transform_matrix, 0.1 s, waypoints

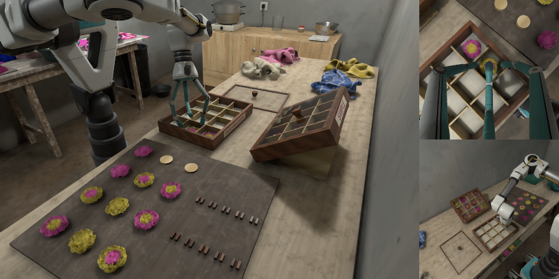R 398 94 40, 30 -27 -91, -92 -34 -20, 60, tips 0 -39 200, 34 19 200, 27 -15 166. Base. Camera 879 -474 472, -48 68 -56, 82 57 -1
matrix: 0.253 -0.920 0.299 0.398 -0.902 -0.336 -0.271 0.094 0.350 -0.201 -0.915 0.040; gripper: 0.060; thumb: 0.000 -0.039 0.200; index: 0.034 0.019 0.200; middle: 0.027 -0.015 0.166
base: 0.000 0.000 0.000

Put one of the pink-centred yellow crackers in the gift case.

matrix: 0.239 -0.925 0.296 0.401 -0.905 -0.323 -0.277 0.067 0.352 -0.201 -0.914 0.075; gripper: 0.062; thumb: 0.000 -0.040 0.200; index: 0.036 0.019 0.201; middle: 0.027 -0.016 0.166
